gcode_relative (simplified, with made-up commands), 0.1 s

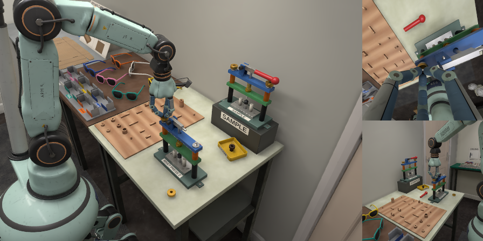R 346 -73 203, 0 0 -100, -85 -53 0, 5, tips 0 -10 146, 9 6 146, -9 6 146. Base. Camera -127 -754 813, 50 61 -61, 78 -63 0

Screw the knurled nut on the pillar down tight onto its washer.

G91 G1 X0.2 Y0.1 Z0.8 A0.0 B0.0 C-10.7 S8.5
